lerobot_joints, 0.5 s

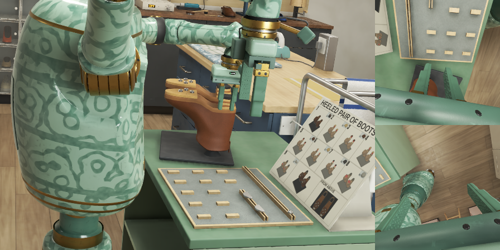R joints 12 129 11 122 164 -102 62, 319 -352 432, 0 0 -100, 0 -100 0, 110. L joints 78 72 -70 117 127 -118 -5, 399 355 238, -2 0 -100, -100 -3 2, 25. Torso joints 368. Base. Camera 84 -1454 702, 11 95 -28, 99 -8 10
{"right_j1.pos": 12.3, "right_j2.pos": 128.7, "right_j3.pos": 11.2, "right_j4.pos": 121.5, "right_j5.pos": 163.8, "right_j6.pos": -101.7, "right_j7.pos": 62.4, "right_grip.pos": 100, "left_j1.pos": 78.3, "left_j2.pos": 72.4, "left_j3.pos": -70.2, "left_j4.pos": 116.8, "left_j5.pos": 127.4, "left_j6.pos": -118.3, "left_j7.pos": -4.7, "left_grip.pos": 23, "t1.pos": 367.7, "forward.pos": 0.0, "left.pos": 0.0, "turn_left.pos": 0.0}

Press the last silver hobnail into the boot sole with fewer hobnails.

{"right_j1.pos": 12.6, "right_j2.pos": 128.8, "right_j3.pos": 11.2, "right_j4.pos": 121.4, "right_j5.pos": 164.1, "right_j6.pos": -101.9, "right_j7.pos": 62.4, "right_grip.pos": 100, "left_j1.pos": 78.7, "left_j2.pos": 51.4, "left_j3.pos": -77.5, "left_j4.pos": 105.8, "left_j5.pos": 117.3, "left_j6.pos": -113.2, "left_j7.pos": 5.2, "left_grip.pos": 23, "t1.pos": 366.3, "forward.pos": 0.0, "left.pos": -0.1, "turn_left.pos": 0.0}
